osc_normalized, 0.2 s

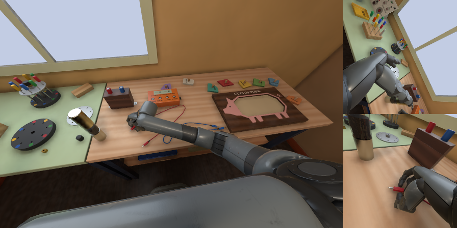R 496 156 -2, -25 22 -94, 82 57 -8, 8, tips 17 29 107, 25 63 108, 6 44 75, -13 40 67. L 321 515 358, 77 -61 -18, -50 -76 41, 96, tips 17 13 122, 29 -106 124, 6 -107 125, -18 -107 121. Base. Head -9 53. Camera 122 -11 601, 59 -9 -80, -16 -99 0

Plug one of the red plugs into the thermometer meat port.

[-0.002, 0.003, -0.004, 0.000, 0.000, 0.000, 0.87, -0.002, 0.016, 0.003, 0.000, -0.017, 0.001, 0.000, 0.000, 0.000, 0.000, 0.000, 0.000, 0.000, 0.000, 0.000, 0.000, 0.000, 0.000, -1.00, 0.000, 0.000, 0.000, 0.000, 0.000, 0.000, 0.000, 0.000, 0.000, 0.000, 0.000, 0.000, 0.000, 0.000, 0.000, 0.000, 0.000]
